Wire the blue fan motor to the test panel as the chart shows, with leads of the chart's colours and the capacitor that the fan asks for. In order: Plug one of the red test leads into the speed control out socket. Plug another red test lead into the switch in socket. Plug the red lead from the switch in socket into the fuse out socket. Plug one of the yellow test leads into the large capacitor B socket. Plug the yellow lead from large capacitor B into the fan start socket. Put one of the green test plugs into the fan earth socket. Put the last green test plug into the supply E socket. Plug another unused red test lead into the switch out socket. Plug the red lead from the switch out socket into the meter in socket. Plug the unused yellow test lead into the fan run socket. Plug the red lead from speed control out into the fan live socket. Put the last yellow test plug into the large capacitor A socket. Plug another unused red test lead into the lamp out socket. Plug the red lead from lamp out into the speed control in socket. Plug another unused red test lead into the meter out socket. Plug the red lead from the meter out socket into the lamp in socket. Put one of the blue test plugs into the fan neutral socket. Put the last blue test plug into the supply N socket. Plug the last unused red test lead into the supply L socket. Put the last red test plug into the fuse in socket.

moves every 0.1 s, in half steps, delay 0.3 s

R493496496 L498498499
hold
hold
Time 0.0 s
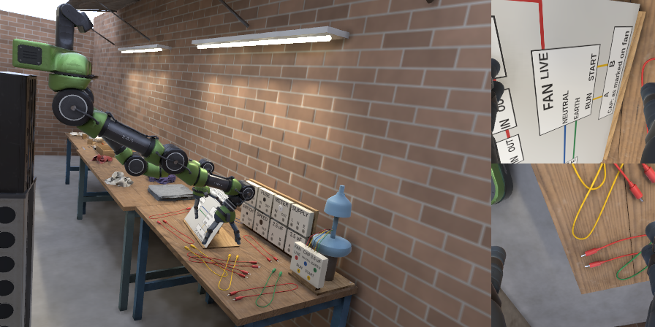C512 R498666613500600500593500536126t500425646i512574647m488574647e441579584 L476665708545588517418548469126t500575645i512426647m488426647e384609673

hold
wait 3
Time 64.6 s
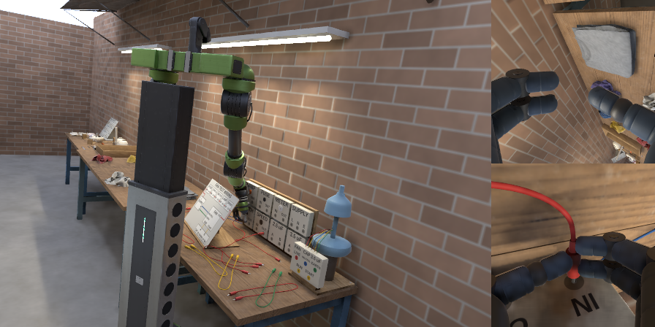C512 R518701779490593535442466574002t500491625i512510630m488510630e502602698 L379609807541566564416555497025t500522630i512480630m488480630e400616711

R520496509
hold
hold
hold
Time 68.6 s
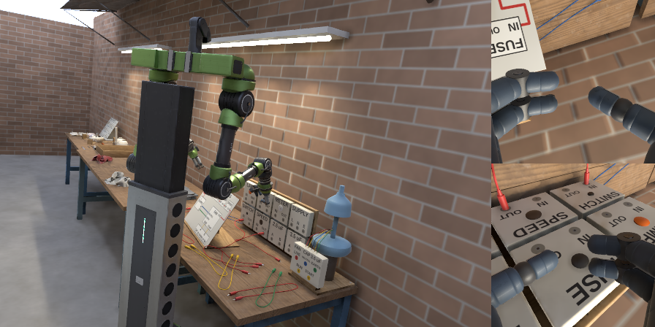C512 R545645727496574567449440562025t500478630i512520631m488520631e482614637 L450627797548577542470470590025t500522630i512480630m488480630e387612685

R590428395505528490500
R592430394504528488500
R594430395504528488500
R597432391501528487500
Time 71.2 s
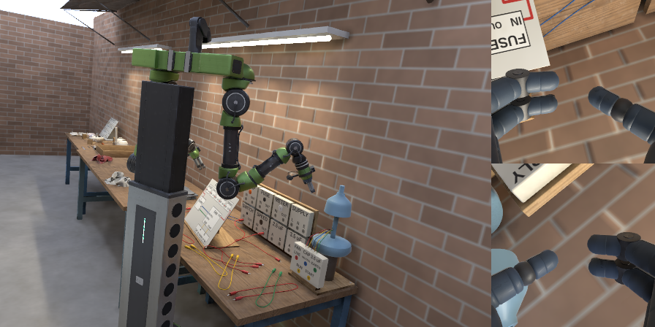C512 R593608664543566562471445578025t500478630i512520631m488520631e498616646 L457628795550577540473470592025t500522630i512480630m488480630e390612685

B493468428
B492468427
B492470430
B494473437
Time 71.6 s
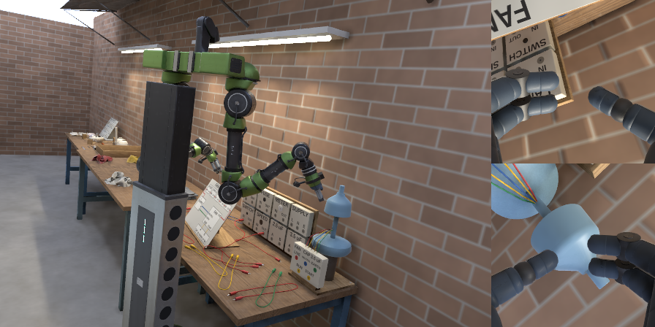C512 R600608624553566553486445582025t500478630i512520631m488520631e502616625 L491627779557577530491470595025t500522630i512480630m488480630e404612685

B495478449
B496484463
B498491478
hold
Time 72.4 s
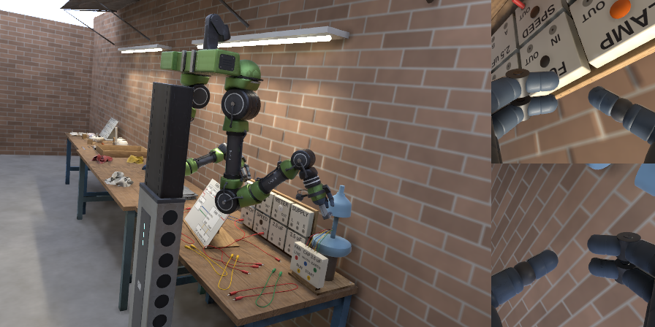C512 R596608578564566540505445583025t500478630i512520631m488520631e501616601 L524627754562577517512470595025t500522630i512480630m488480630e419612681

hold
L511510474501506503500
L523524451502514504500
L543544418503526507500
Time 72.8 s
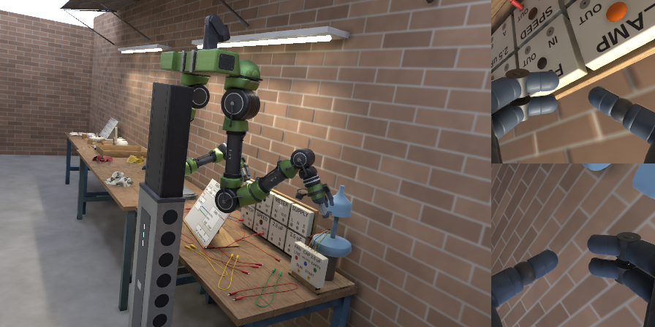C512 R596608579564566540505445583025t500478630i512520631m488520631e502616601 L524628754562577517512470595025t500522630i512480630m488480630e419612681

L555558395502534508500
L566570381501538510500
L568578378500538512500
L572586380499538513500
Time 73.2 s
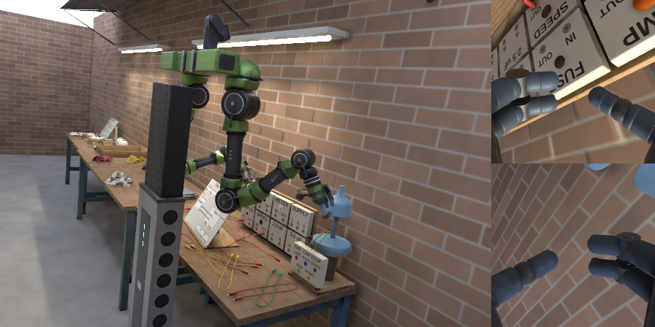C512 R596608579564566540505445583025t500478630i512520631m488520631e502616601 L530633743561579511524469592025t500522630i512480630m488480630e416611684

L570592383498536515500
L568598389498534518500
L566604393497532520500
L564608396498530522500
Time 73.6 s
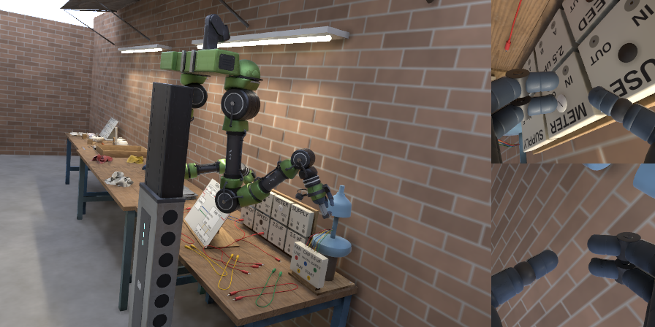C512 R596608579564566540505445583025t500478630i512520631m488520631e502616601 L542647723556583499545472585025t500522630i512480630m488480630e418613692

L562610395498528522500
L559610396502528523500
L558610395505526522500
L556606394508526521500
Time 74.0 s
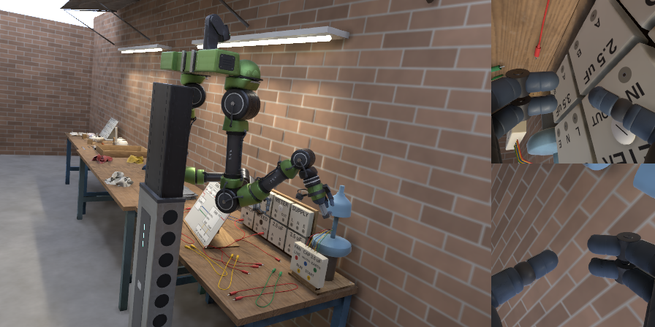C512 R596608579564566540505445583025t500478630i512520631m488520631e502616601 L553665705544589489562479576025t500522630i512480630m488480630e431615696

L557602396509524520500
L554594416509520520500
L549586443509514520500
L538570476507506519500
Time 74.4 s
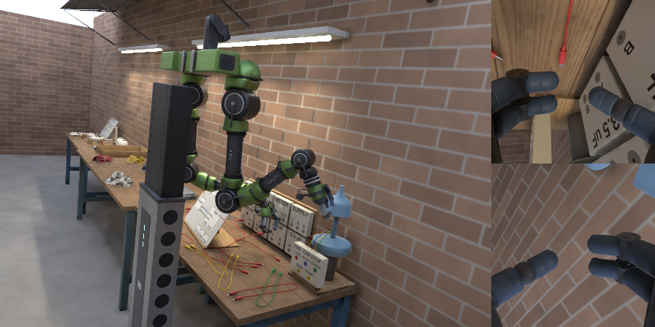C512 R596608579564566540505445583025t500478630i512520631m488520631e502616601 L562684688531594488574484565025t500522630i512480630m488480630e448616696

L526552500507500516500
L514530508503498511500
L505512508501498506500
L501502506
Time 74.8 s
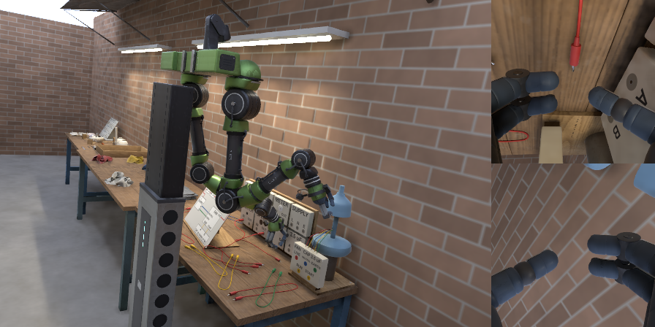C512 R596608578564566540505445583025t500478630i512520631m488520631e502616601 L570697681520598491579490560025t500522630i512480630m488480630e465613692

hold
hold
L501510506493490503500
L501522506489478503500
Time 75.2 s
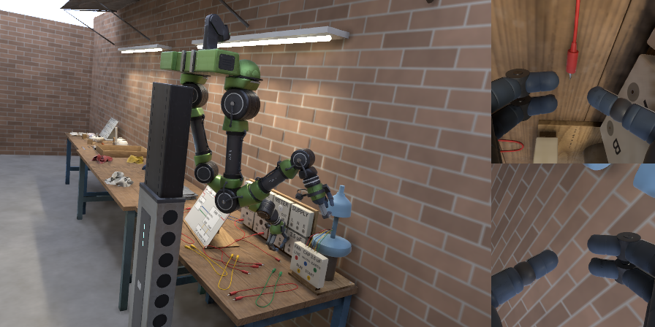C512 R596608578564566540505445583025t500478630i512520631m488520631e502616601 L570698682518598492579490561024t500521630i512480630m488480630e468612691

L500530507485470505500
L500532507483466504500
L502532508483466504500
L500534507483466504500
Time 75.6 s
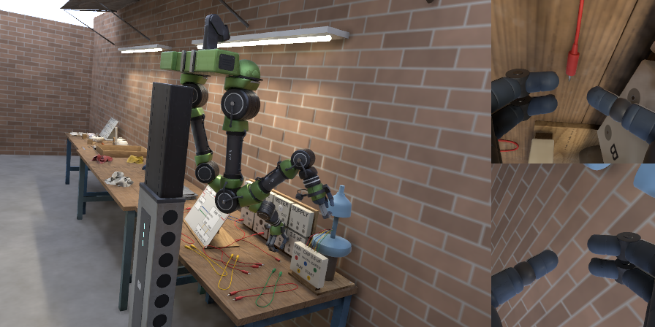C512 R596608578564566540505445583025t500478630i512520631m488520631e502616601 L570701682518598491573493568024t500520630i512480630m488480630e470611691

L501532506
L501530503492486502500
L501528503t500501499
L499526502
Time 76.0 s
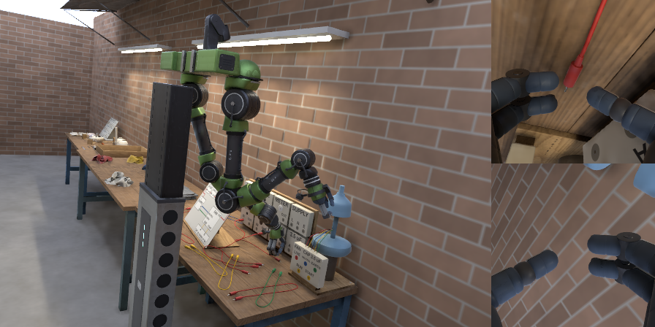C512 R596608579564566540505445583025t500478630i512520631m488520631e502616601 L570706683519597486560499580024t500521630i512480630m488480630e475610690

L497526501
L499524502
hold
L499508502t500501501
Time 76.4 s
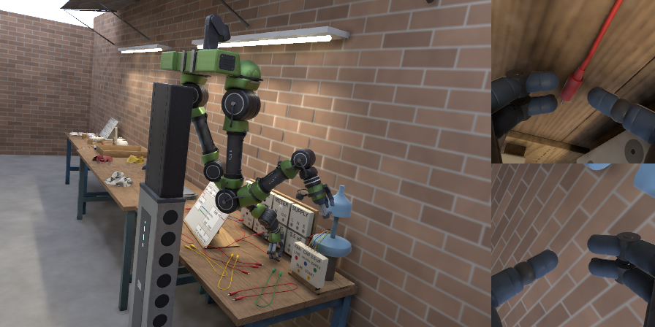C512 R596608578564566540505445583025t500478630i512520631m488520631e502616601 L571711683520597486558500582024t500521629i512480630m488480630e479608689

hold
Lt500499500m500501500
Lt500497499i500502500m500503499
Lt500494497i500504499m500505498
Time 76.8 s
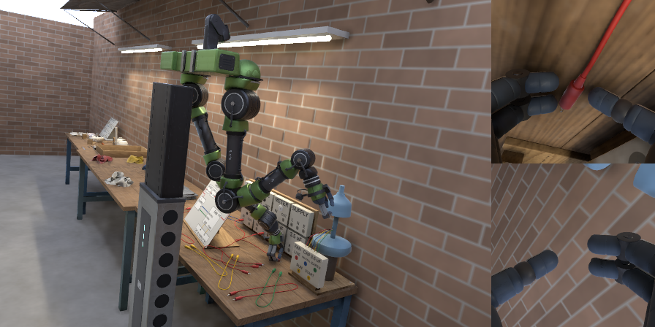C512 R596608578564566540505445583025t500478630i512520631m488520631e502616601 L571713682520597486558500582024t500521629i512480629m488480630e482607689

Lt500489494i500508498m500509496
Lt500483489i500513495m500514493
Lt500482487i500516493m500516492
Lt500488493i500512495m500512495
Lt500489495i500513495m500514494
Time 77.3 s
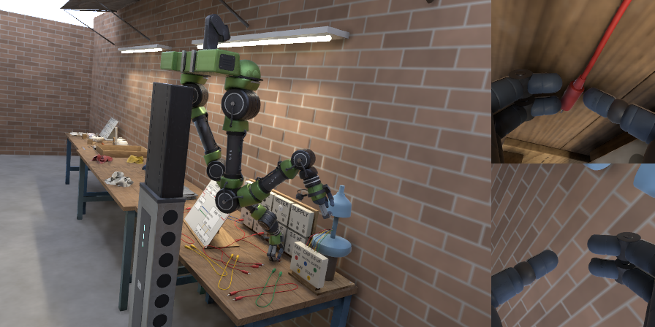C512 R596608579564566540505445583025t500478630i512520631m488520631e502616601 L571713682519597485558501582010t500513624i512486627m488486628e482606689

Lt500488494i500514493m500515492
Lt500486492i500515492m500516491
Li500516491
hold
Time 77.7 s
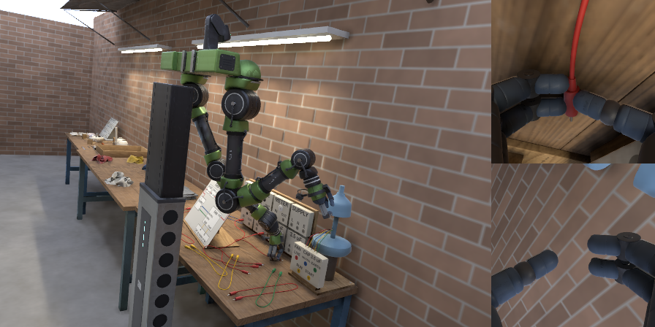C512 R596608579564566540505445583025t500478630i512520631m488520631e502616601 L571713682519597485558501581003t500509623i512489628m488489628e482606689

L496502502
hold
L496498502
L496494502
L496486502
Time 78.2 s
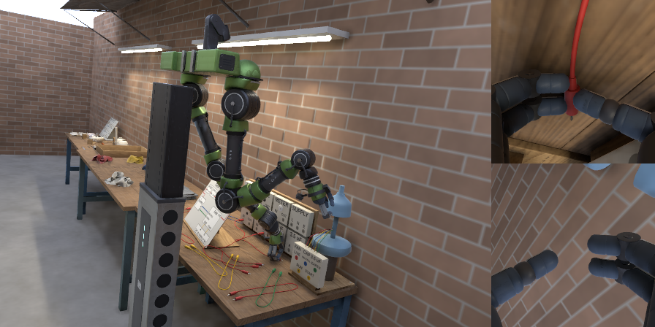C512 R596608579564566540505445583025t500478630i512520631m488520631e502616601 L571713682519597485558501581003t500509624i512489628m488489629e482606689

L498476499
L501460487499502490500i500516489m500516489
L503448476499504483500
L493434472498500480500
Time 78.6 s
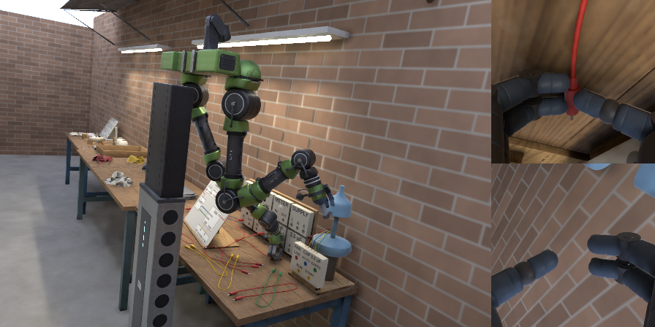C512 R597608579564566540505445583025t500478630i512520631m488520631e502616601 L571711683519597485558501581003t500509624i512489629m488489629e480608690

L483424482498492480500
L459420517502474489500
L440422552504458498500
L429424585502448504500
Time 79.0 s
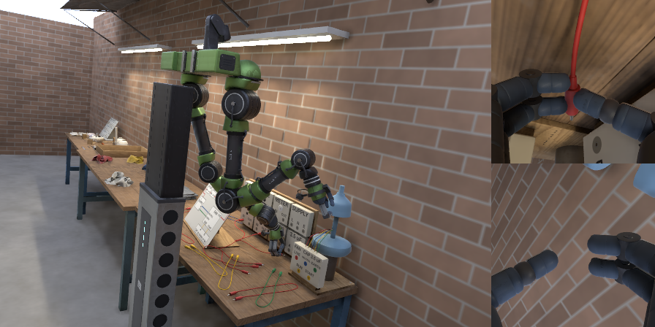C512 R596608579564566540505445583025t500478630i512520631m488520631e502616601 L571702679528595485558496582003t500509624i512489629m488489629e469612690

L426424605501442506500
L430424614500442504500
L434424619498440503500
L438426624496436507500t500486492i500516488m500517488
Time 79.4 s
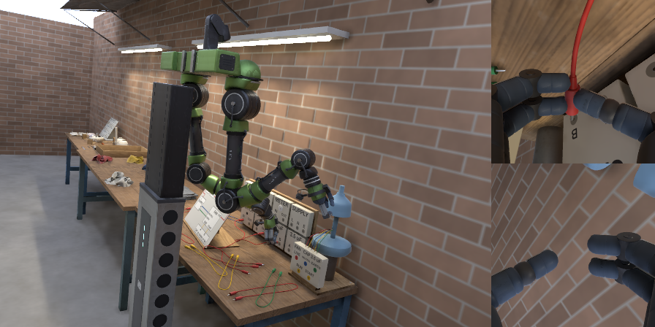C512 R596608579564566540505445583025t500478630i512520631m488520631e502616601 L561689690531595493535495593003t500509624i512489629m488489629e455615694

L441430626495428511500
L446434622494420522500
L447442613490414531500
L450454593490424531500
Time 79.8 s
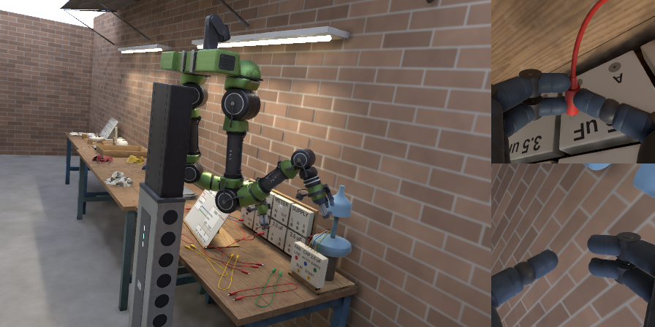C512 R596608579564566540504445583025t500478630i512520631m488520631e502616601 L551677710529596502501498600003t500509624i512489629m488489629e448616696

L450470573491442525500
L463484545496464514500
hold
hold
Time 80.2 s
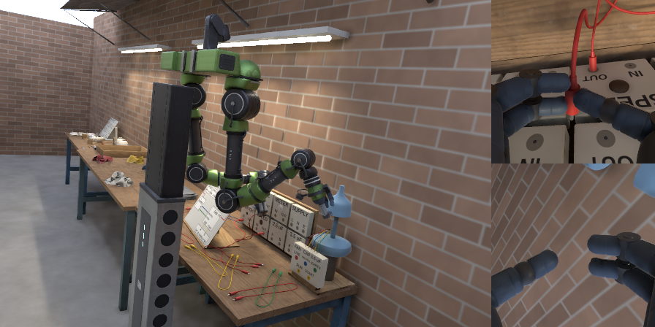C512 R597608579564566540505445583025t500478630i512520631m488520631e502616601 L542669726512599506459500591003t500509625i512489629m488489629e456615698

hold
hold
hold
hold
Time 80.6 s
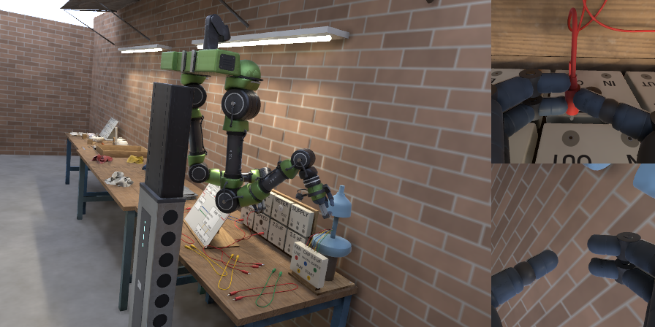C512 R596608579564566540505445583025t500478630i512520631m488520631e502616601 L540668729509599506452499588003t500509625i512489629m488489629e457615699

hold
L494498501
hold
hold
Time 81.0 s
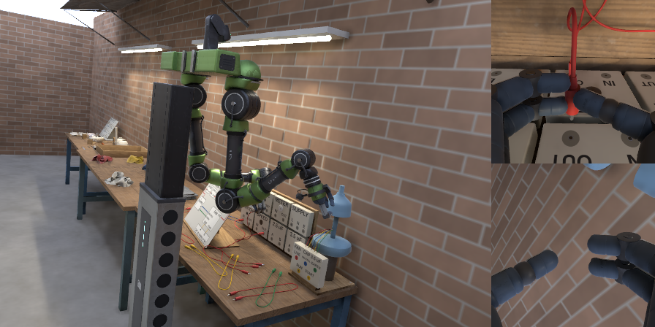C512 R596608579564566540505445583025t500478630i512520631m488520631e502616601 L540668729509599506452499588003t500509625i512489629m488489629e457615699

Lt500487493i500517487
hold
hold
L507500507
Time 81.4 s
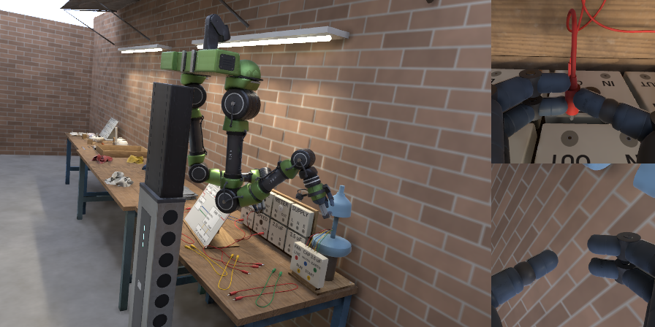C512 R596608579564566540505445583025t500478630i512520631m488520631e502616601 L539668729509599506452499588003t500509625i512489629m488489629e457615699

L518500513502500497500
L527500517501498494500
L529500518501498494500
L524498515
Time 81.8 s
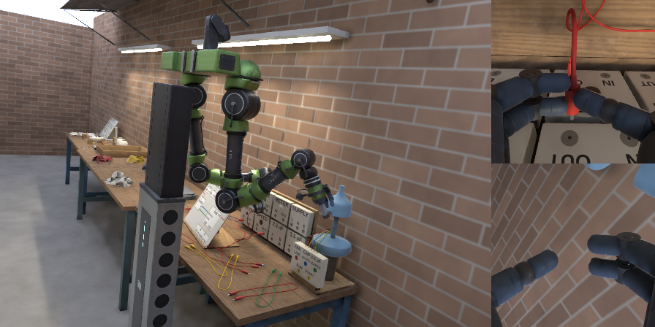C512 R596608579564566540505445583025t500478630i512520631m488520631e502616601 L541668730509599506452499588003t500509625i512489629m488489629e458614699

L517498510502500497500
L513498510
L511498509
L509500508
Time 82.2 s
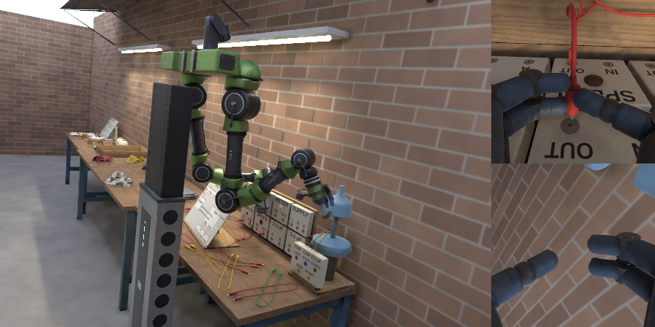C512 R596608579564566540505445583025t500478630i512520631m488520631e502616601 L545668733512599507452500588003t500509625i512489629m488489629e462614700

L511500509
L513500510
L518498513
L521496515
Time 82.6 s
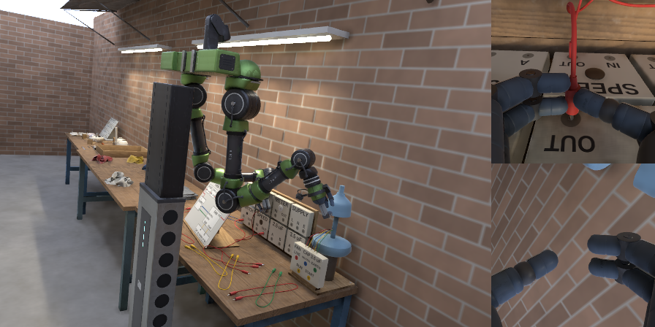C512 R596608579564566540505445583025t500478630i512520631m488520631e502616601 L547668734512599508452499588003t500509625i512489629m488489629e463613700

L520498517
L517496515t500487494i500517486m500517487
hold
hold
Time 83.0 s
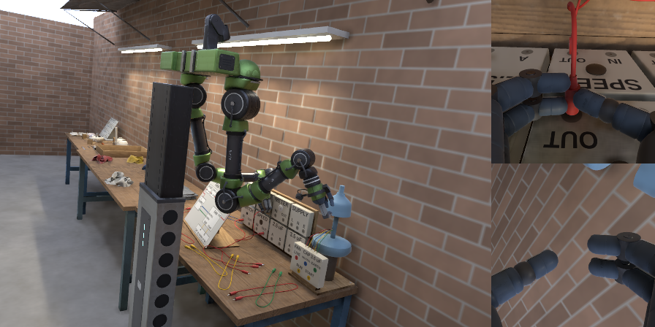C512 R596608578564566540505445583025t500478630i512520631m488520631e502616601 L549668735512599507452499588003t500509625i512489629m488489629e466613701

L511498509
hold
hold
L504498505t500494497i500510493m500510494
L499500502t500499500i500501500m500501500
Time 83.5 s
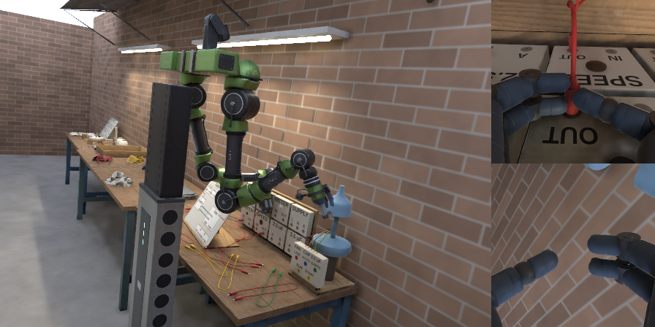C512 R596608578564566540504445583025t500478630i512520631m488520631e502616601 L550668735512599508452499588003t500509625i512489629m488489630e467612701

Lt500502500i500499500m500499500
Lt500503500i500497500m500497500
L499502502t500504501i500496500m500496500
L497500501t500508502i500493500m500493500
L490496496t500510503i500493500
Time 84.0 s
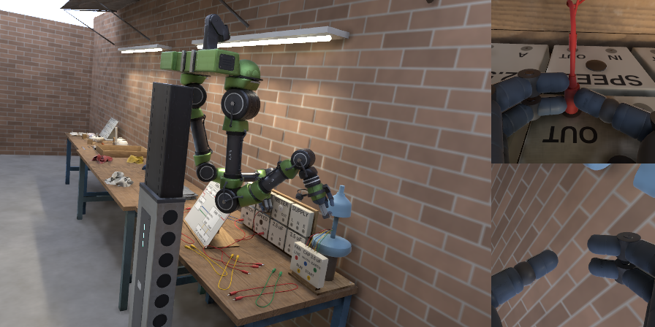C512 R596608579564566540505445583025t500478630i512520631m488520631e502616601 L550668735513599508452499588006t500510625i512487630m488487630e466613701

L482490491t500508503i500495501
L476482485i500498501
L474478484
L480482490t500500501m500500501
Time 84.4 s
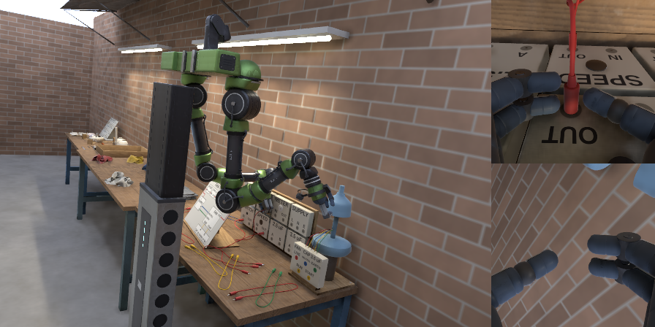C512 R596608579564566540505445583025t500478630i512520631m488520631e502616601 L549668735513599508452499588022t500520628i512480630m488481630e465613701

L489490495
hold
hold
R505516519502494504500 L490482496499500494500
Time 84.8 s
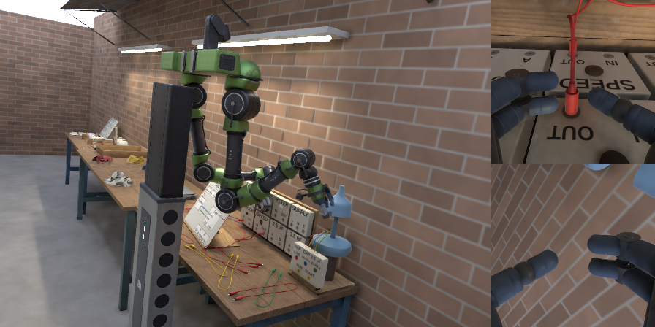C512 R596608579564566540505445583025t500478630i512520631m488520631e502616601 L546665733513599508452499588024t500521629i512480631m488480631e462614700

R509532543504488509500 L480464495498500487500
R505554576505478515500 L455442512495494478500
R494566602506472518500 L435428537490486470500
R474568618505468519500 L420430568486476470500
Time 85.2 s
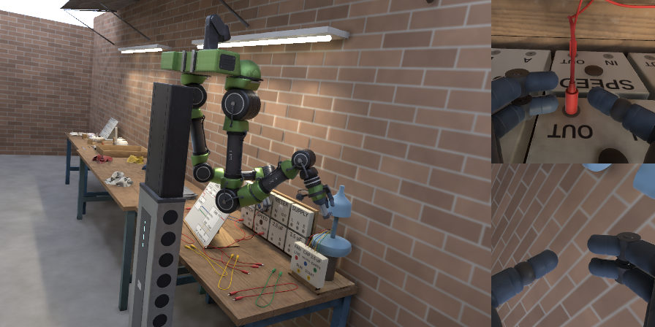C512 R597609580563566541504445583025t500478630i512520631m488520631e502616601 L546664733514599507452500588024t500521630i512480631m488480631e462614700

R454564624503468518500 L416436591482470472500
R433554623501468514500 L413442604482468475500
R419550619499466513500 L410440604484466476500
R411546614497464512500 L403432600488466474500
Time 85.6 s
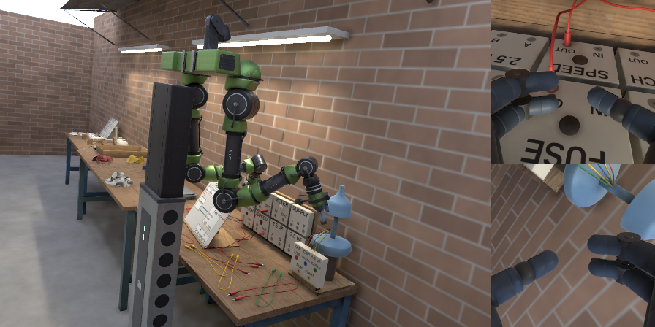C512 R595621599547571553496442582025t500478630i512520631m488520631e496616603 L535652741530595503444515581024t500521630i512480631m488480631e448616699

R407546609497462512500 L397426594493464472500
R406548604495462511500 L391420590498464473500
R406552599494460510500 L388418586504462474500
R412554594490458508500 L385418584506462475500
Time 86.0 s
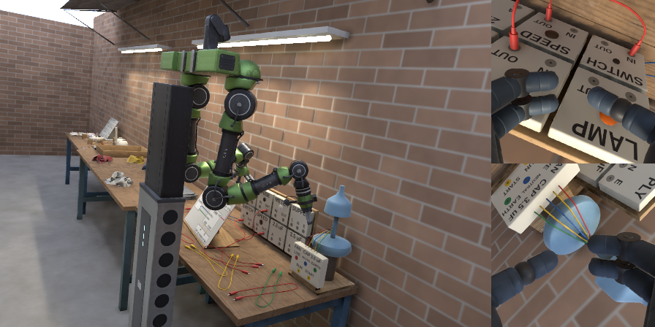C512 R581630619530575559484443581025t500478630i512520631m488520631e483615603 L520641758544590502433531568024t500521630i512480631m488480631e442616697

R415554589489456507500 L384420581509464477500
R421554583488456504500 L384424579510464480500
R426552579488456504500 L385426577510466480500
R432554576487456502500 L385432572510466480500
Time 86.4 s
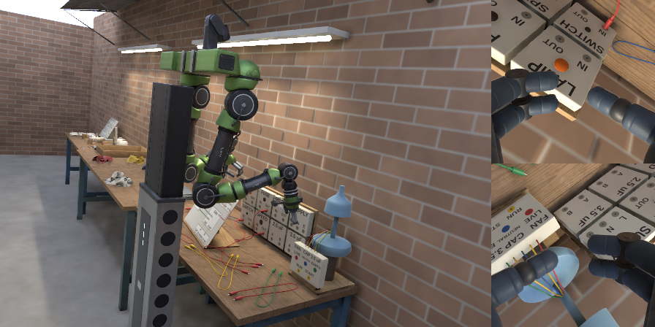C512 R566639635512579560469446578025t500478630i512520631m488520631e474612597 L501628773555582514426541553024t500521630i512480631m488480631e440616694

R438554574488456500500 L385436568510470480500
R441556577489456495500 L385444556509474482500
R447554575490456494500 L391452548506478483500
R456546567490462494500 L408462535505484484500
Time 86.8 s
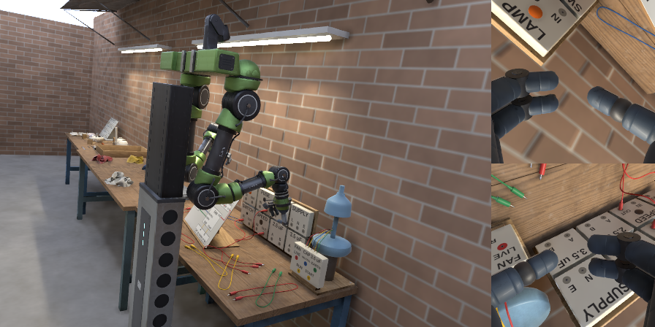C512 R554648648496584554450451572025t500478630i512520631m488520631e474611588 L483616786560574529422547541024t500521630i512480631m488480631e441616695

R468538553493470493500 L428474526504490486500
R482522533496482495500 L456484515502494492500
R491512515
L493496500
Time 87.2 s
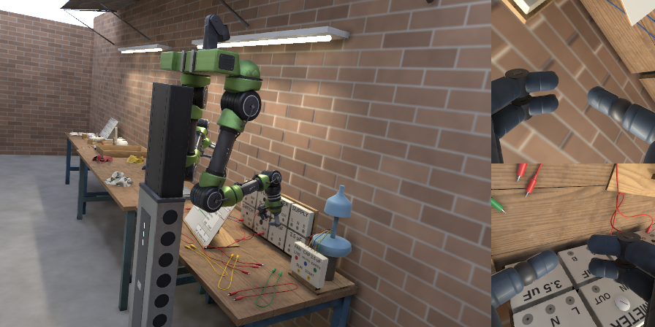C512 R546656660488587547434457562025t500478630i512520631m488520631e480612584 L467609793564567538423554535024t500521630i512480631m488480631e442616699

hold
hold
hold
hold
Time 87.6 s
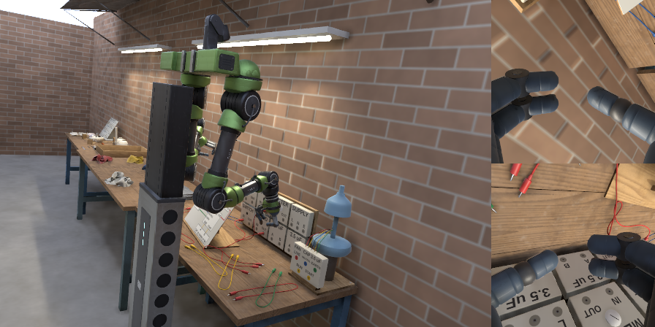C512 R545658662487588546431459559025t500478630i512520631m488520631e482612584 L464608794564566539423555534024t500521630i512480631m488480631e441616700

L499498497
L500498496
hold
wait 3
B496502500
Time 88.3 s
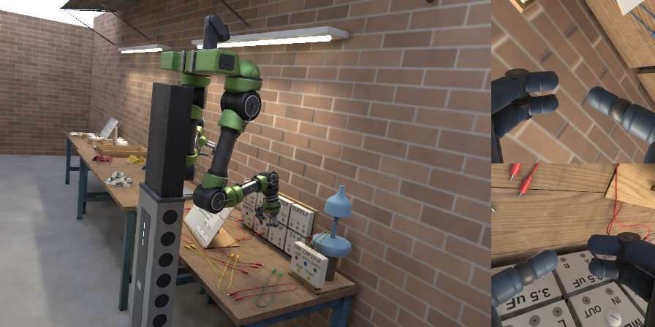C512 R545658662487588546431459559025t500478630i512520631m488520631e482612584 L464608794564566539423555534024t500521630i512480631m488480631e442616700

B486508500
B471515500
B459521501
B454523501
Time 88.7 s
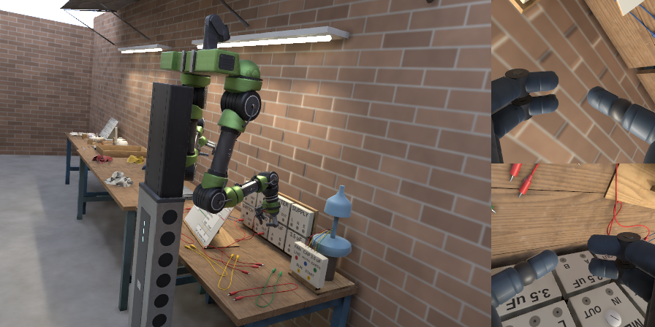C512 R544658662487588546431458559025t500478630i512520631m488520631e479612583 L463608794564567539423554534024t500521630i512480631m488480631e439616699

B457522501
R499498502 B466518500
B481510500
R520506503
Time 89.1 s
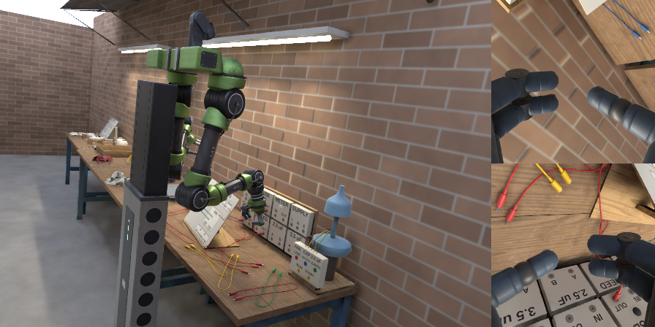C512 R521657660487588546431459559025t500478630i512520631m488520631e459612581 L440608792564566539424555534024t500521630i512480631m488480631e419616697

hold
hold
hold
hold
